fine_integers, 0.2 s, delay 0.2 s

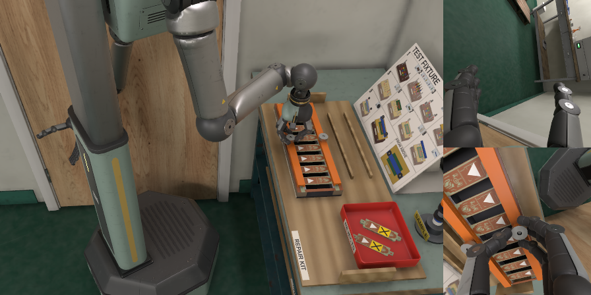R 411 -283 851, -1 -1 -100, -72 70 0, 23, tips 0 -17 144, 23 9 144, 0 23 148, -23 8 144. L -218 254 655, -87 -17 -47, -50 39 77, 126, tips 0 76 145, 23 -74 147, 0 -74 147, -23 -74 147. Base. Camera -353 -1021 1845, 39 58 -71, 85 -53 3
41094,-28262,85127,12206,-28845,60,2288,0,-1720,14440,2303,914,14433,0,2338,14750,-2303,757,14380,-21779,25359,65508,12415,-16974,-5363,12610,0,7572,14487,2303,-7408,14653,0,-7408,14653,-2303,-7408,14653,0,0,0

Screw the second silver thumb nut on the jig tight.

40892,-28056,85153,12550,-28682,74,931,0,-1631,14395,2303,898,14433,0,2183,14701,-2303,803,14371,-21787,25378,65504,12414,-16978,-5363,12610,0,7572,14487,2303,-7409,14653,0,-7409,14653,-2303,-7409,14653,-7,19,5
